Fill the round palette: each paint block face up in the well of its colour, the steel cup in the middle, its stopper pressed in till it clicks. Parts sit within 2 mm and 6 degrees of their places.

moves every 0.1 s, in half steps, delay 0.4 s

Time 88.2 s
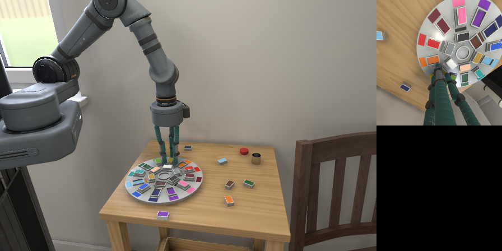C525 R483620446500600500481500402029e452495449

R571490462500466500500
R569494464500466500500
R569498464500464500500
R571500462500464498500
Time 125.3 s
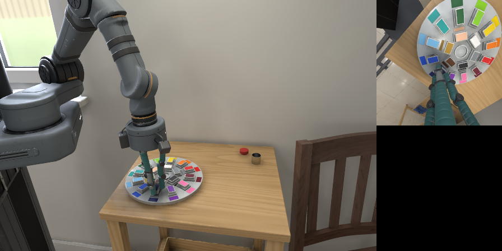C525 R475617404504600499520500598023e444494423

R500504500
hold
hold
hold
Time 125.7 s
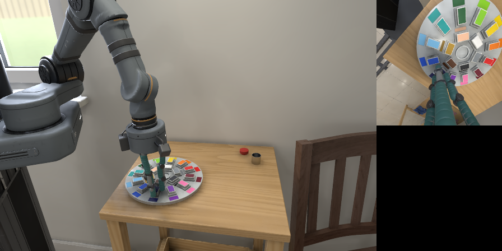C525 R474619404504600499519500598025e445495423

R502486502
R510472506
R533468517500492500500e501492522
R557474528500484502513
R575480538498480502500
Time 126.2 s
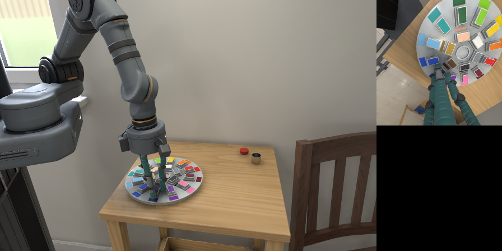C525 R474619404504600499520500598030e445495423

R585484542498480502500
R587488546500480502500
R587492546500480500500
R589496545500480500500
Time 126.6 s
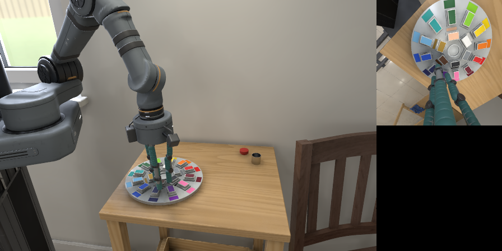C525 R481613407504600499514500599031e446494427

R589496545502480500500
R589498545502480498500
R589498543500480498500
R589500545500480500500
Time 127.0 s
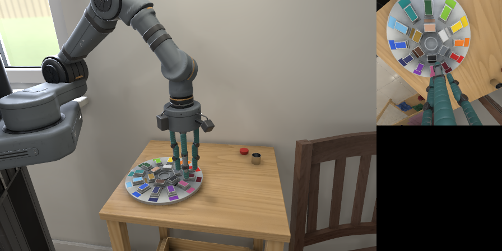C525 R499610417502600499499501600042e457497433

R589502545502480500500
R591504545502480498500
R591506545502480498500
R589508545502480498500
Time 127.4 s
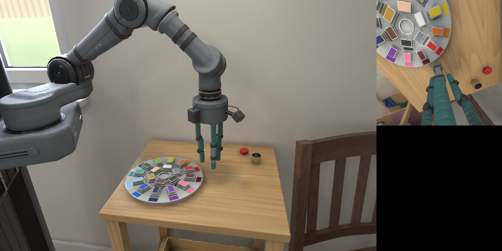C525 R516610426501600499486501599042e469503438

R587510544502480500500
R577514538502480500500
R563516528502482498500
R540514517502486498500
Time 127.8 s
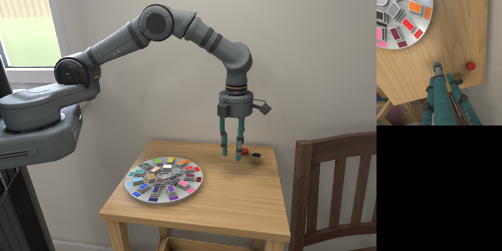C525 R538610437500600499469501595042e484512441

R520512509502492498500
R508508504
R504504502500498498500
hold
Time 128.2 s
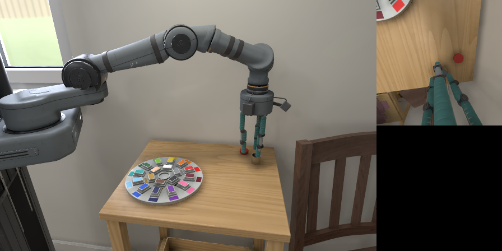C525 R553613445499600499456500590042e497525442

hold
hold
hold
R500508500
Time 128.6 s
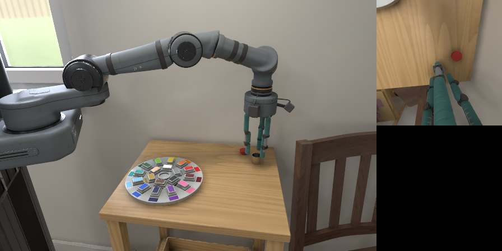C525 R556615447499600500452500588043e499529441

R500518500
R500524500
R500524500502500500485
R500516500
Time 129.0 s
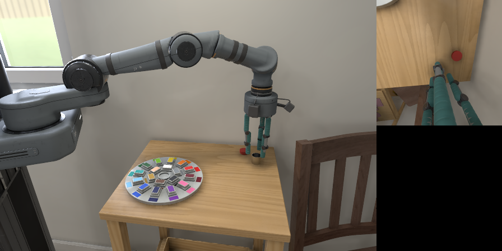C525 R556615447500600500452500588042e499529441

R500506500
hold
hold
R498486500
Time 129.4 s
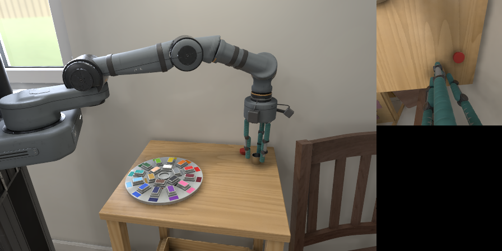C525 R556620447500600500452500588039e499531441

R492472496
R468462491
R442464484e448432511
R419468480
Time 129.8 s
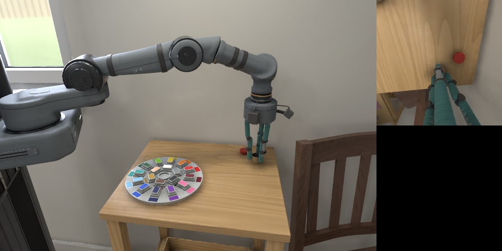C525 R556620447500600500452499588030e499532441

R409478477
R407484475
R405488475498500502500
R405492475
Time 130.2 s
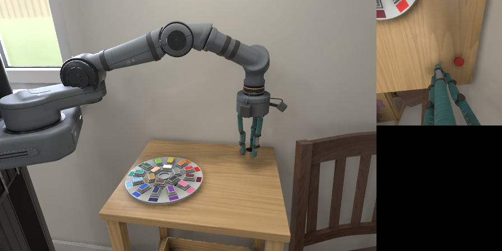C525 R548612444501600501452500588030e493521442

R405494475
R405496475
R405498475
R405500475
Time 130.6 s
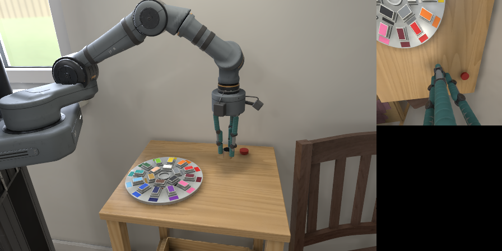C525 R531609439501600501452500588030e478507443

R407502475
R407506475
R409508477
R417510478
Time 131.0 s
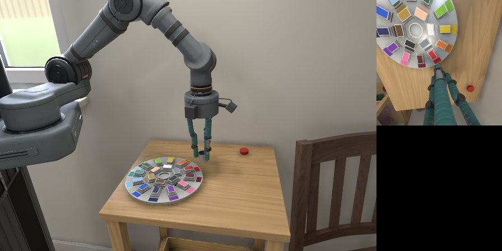C525 R508608433501600500452500588030e464498442

R429512482e464496489
R452516487
R470516493
R488514496
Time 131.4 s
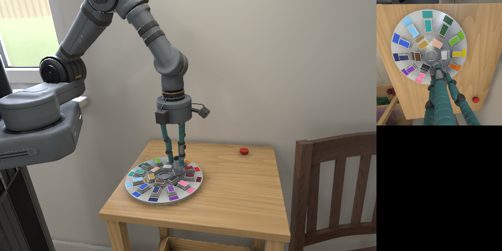C525 R488610428501600500452500588030e452492439

R498512498
R500510500
R500506500
hold
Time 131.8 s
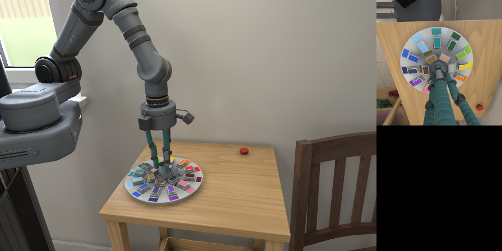C525 R479613425500600500452500588030e446491437

hold
R500508500
R500516500500500500507
hold
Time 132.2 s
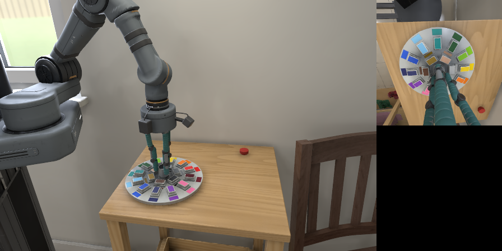C525 R479615425500600500452500588030e447492437

R500504500
hold
hold
hold
R500484500
